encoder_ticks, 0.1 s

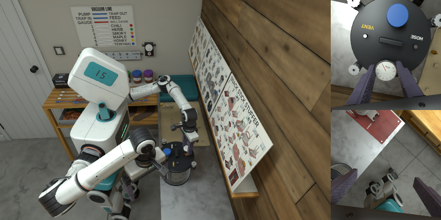R joints 162 51 -126 89 -49 115 -101, 359 -338 1294, 0 0 -100, -72 -70 0, 128. L joints 112 11 -100 75 -68 90 94, 491 19 1085, 1 0 -100, -52 86 0, 46. Torso joints 395. Base. Camera 481 -702 1997, -11 75 -66, 99 15 -1
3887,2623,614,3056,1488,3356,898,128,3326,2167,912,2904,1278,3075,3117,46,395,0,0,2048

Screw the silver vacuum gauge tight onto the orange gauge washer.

3887,2623,614,3056,1488,3356,898,128,3324,2169,911,2910,1276,3072,3121,36,395,0,0,2048
